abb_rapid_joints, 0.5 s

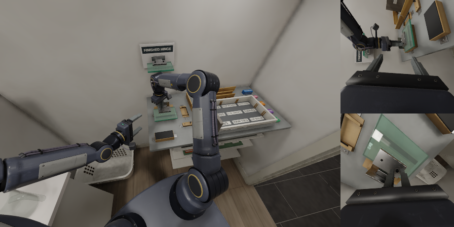R joints 5 42 7 71 154 -69 168, 574 -258 85, 0 0 -100, -37 93 0, 17. L joints 6 34 32 127 -30 -29 72, 447 -76 173, 52 -81 -28, -15 24 -96, 80. Torso joints 542. Base. Head -29 48. Camera 42 -39 655, 58 -33 -74, -49 -87 0
T_ROB_R: MoveAbsJ [5.3,42.0,6.5,71.5,153.6,-68.7,167.8], vmax, fine, tool0;
T_ROB_R: g_MoveTo 17.3;
T_ROB_L: MoveAbsJ [5.9,33.7,32.5,127.4,-29.8,-28.7,72.0], vmax, fine, tool0;
T_ROB_L: g_MoveTo 79.7;
Set_torso [542.3];
Set_base [0.0,0.0,0.0];
Set_head [-29.2,47.8];

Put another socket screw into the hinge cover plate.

T_ROB_R: MoveAbsJ [12.6,36.8,14.7,77.6,149.0,-69.2,130.1], vmax, fine, tool0;
Set_base [0.1,0.1,0.0];
